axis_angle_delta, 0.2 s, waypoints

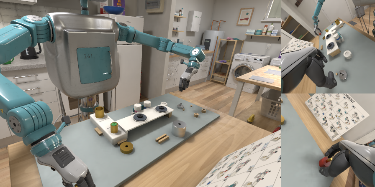R 609 -350 39, 3 0 -100, 97 26 3, 43, tips 15 18 124, 24 76 126, 7 76 125. L 512 317 122, 0 -2 -100, -18 98 -2, 23, tips 16 -20 107, 17 -73 107, 6 -44 74. Base. Camera 898 -439 436, -63 67 -39, 71 70 5

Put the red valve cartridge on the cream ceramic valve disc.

right position: 0.0 0.0 0.1; rotation: 0.53 0.55 0.64 0.6; gripper: 3.2; thumb: 0.0 0.5 0.1; index: 0.0 -0.6 0.0; middle: 0.0 -0.4 0.1
left position: 0.0 0.0 0.0; gripper: 2.5; thumb: 0.0 0.0 0.0; index: 0.0 -0.2 0.0; middle: 0.0 0.0 -0.1
base: 0.0 0.0 0.0
